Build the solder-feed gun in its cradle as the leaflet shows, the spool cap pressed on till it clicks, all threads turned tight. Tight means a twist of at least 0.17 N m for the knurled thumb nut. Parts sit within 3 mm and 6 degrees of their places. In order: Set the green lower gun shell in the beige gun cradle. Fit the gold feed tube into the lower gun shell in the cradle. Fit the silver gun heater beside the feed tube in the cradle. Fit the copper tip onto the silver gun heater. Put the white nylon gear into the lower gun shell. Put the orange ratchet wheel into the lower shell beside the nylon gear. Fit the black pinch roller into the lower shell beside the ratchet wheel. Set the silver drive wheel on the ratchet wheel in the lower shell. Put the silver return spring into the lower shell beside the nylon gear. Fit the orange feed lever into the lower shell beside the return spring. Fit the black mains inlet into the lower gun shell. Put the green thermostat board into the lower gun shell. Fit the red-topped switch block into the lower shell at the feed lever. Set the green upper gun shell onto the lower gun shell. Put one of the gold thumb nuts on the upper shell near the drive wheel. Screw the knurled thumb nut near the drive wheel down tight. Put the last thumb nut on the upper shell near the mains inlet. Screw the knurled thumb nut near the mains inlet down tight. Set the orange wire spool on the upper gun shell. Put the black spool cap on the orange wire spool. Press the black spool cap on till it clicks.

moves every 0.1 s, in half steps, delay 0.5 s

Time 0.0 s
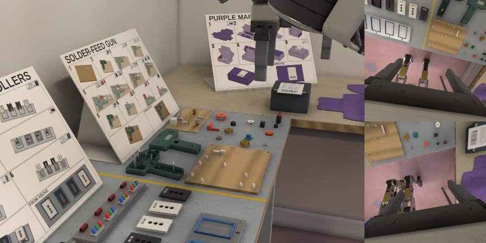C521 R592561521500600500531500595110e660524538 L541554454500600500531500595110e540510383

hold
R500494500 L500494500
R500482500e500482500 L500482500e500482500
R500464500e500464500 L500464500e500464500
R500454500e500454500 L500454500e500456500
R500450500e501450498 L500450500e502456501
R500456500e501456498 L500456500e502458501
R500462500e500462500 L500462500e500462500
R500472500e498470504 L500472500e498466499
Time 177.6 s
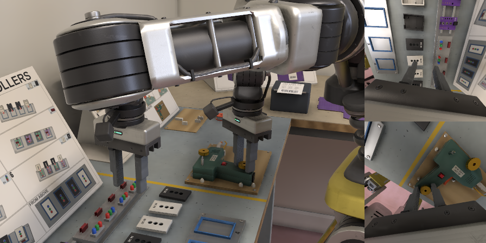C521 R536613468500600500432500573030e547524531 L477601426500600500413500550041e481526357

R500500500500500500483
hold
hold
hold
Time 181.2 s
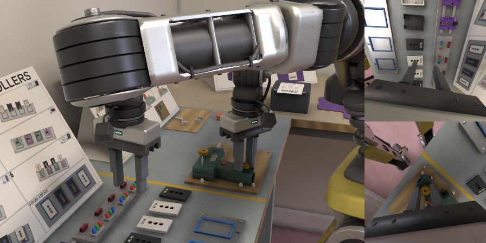C521 R536613468500600500408500461023e565566534 L477601426500600500413500550041e481526357

hold
R500500500500500500510
R500500500500500500507
hold
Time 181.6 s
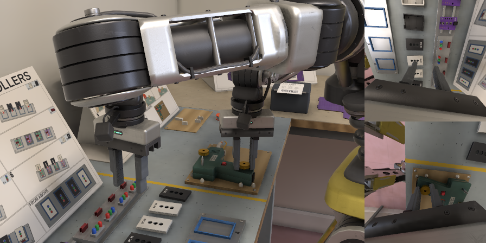C521 R536613468500600500400500499023e567570532 L477601426500600500413500550041e481525357

hold
R500500500500474500500
R500500500500430500500
R500500500500400500500
R500500500500392500500
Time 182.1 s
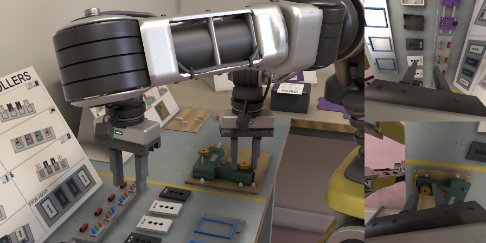C521 R536613468500600500400500499030e567570532 L477601426500600500413500550041e481525357

R500500500500392500500
R500498500500392500500
R500498500500390500500
R500500500500390500500
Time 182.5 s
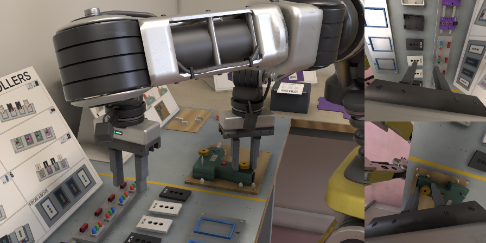C521 R536613468500600500406500465030e565565534 L477601426500600500413500550041e481525357

R500500500501392498500
R500500500501392498500
R500500500498390499500
R500500500498390499500e484460501
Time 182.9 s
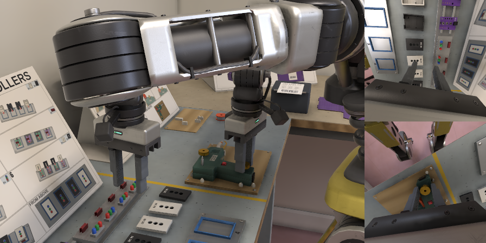C521 R536613468500600500463500407030e560557536 L477601426500600500413500550041e481525357

R500500500500390500500
R500500500500392500500
R500500500500392500500
R500500500500390500500
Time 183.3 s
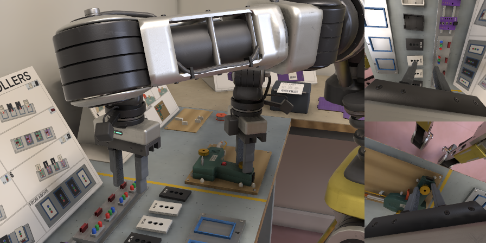C521 R536613468500600501543500410030e557550537 L477601426500600500413500550041e481525357

R500500500500390500500
R500500500500392500500
R500498500501392498500
R500498500501390498500
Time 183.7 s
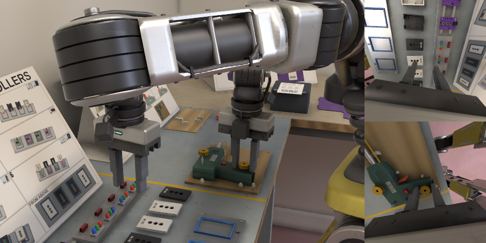C521 R536613468500600500596500471030e553542536 L477601426500600500413500550041e481525357

R500500500498390499500
R500500500498390499500
R500500500500390500500
R500500500500392500500
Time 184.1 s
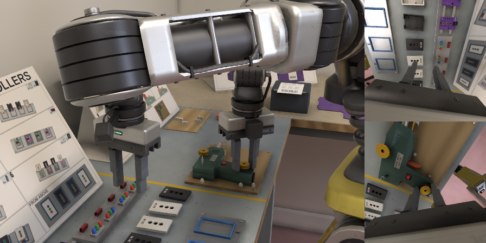C521 R536613468500600500586500552030e550535535 L477601426500600500413500550041e481525357

R500500500500392500500
R500500500500390500500
R500500500500390500500
R500500500500390500500
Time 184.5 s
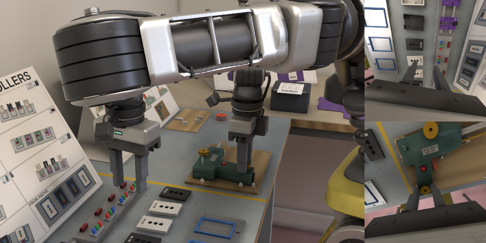C521 R536613468500600500519500598030e548529533 L477601426500600500413500550041e481525357

R500500500500416500500
R500500500500460500500
R500500500
hold
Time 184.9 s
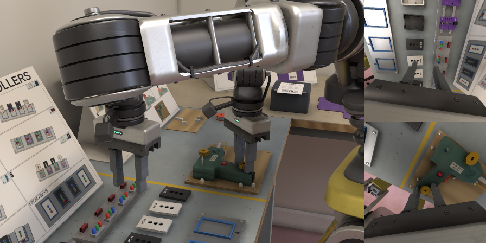C521 R536613468500600500440500580030e547524531 L477601426500600500413500550041e481525357

hold
R500500500500500500483
hold
hold
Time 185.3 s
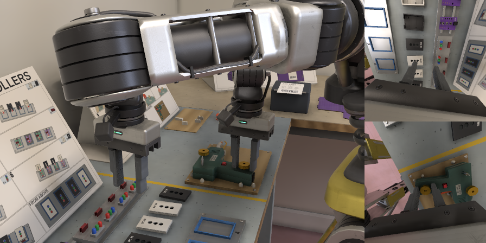C521 R536613468500600500409500542030e546522530 L477601426500600500413500550041e481525357

hold
R500500500500526500500
R500500500500570500500e502510501
R500500500500600500500
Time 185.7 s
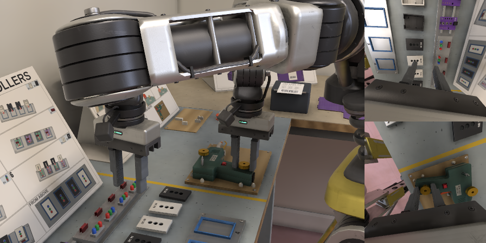C521 R536613468500600500409500542022e546522530 L477601426500600500413500550041e481525357

R500500500500608500500
R500500500500608500500
R500500500500610500500
R500500500500610500500
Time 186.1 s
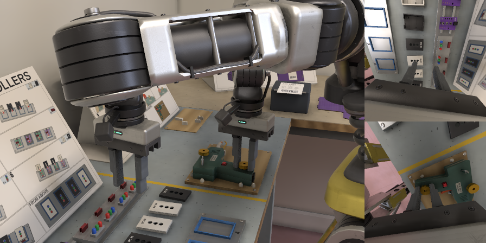C521 R536613468500600500422500563022e546523531 L477601426500600500413500550041e481526357

R500500500500610500500
R501500498500610500500
R501500498500608500500
R501500498500608500500
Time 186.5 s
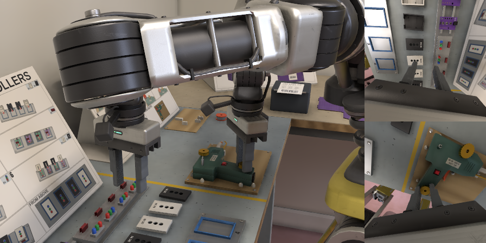C521 R536613468500600500494500600022e548528533 L477601426500600500413500550041e481526357

R500500500500610500500
R500500500500610500500e510522507
R500500500500610500500
R500500500500610500500
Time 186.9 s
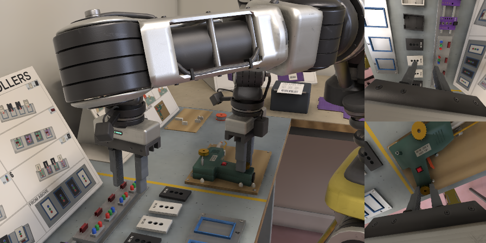C521 R536613468500600500570500572022e550534535 L477601426500600500413500550041e481526357

R500500500500610500500
R500500500499608502500
R500500500499608502500
R500500500500610500500
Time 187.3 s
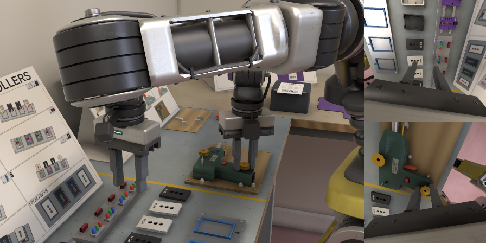C521 R536613468500600501600500497022e552540536 L477601426500600500413500550041e481525357

R500500500500610500500
R498498499500610500500
R498498499500610500500
R500500500500608500500
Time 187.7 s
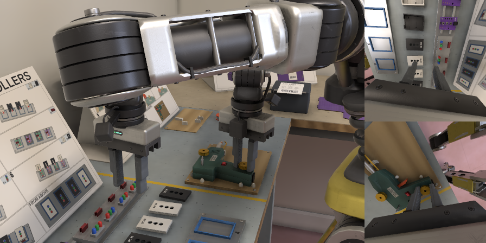C521 R536613468500600500565500424022e556548537 L477601426500600500413500550041e481525357

R500500500502608501500e515530496
R500500500500610500500
R498500499500610500500
R500500500500610500500
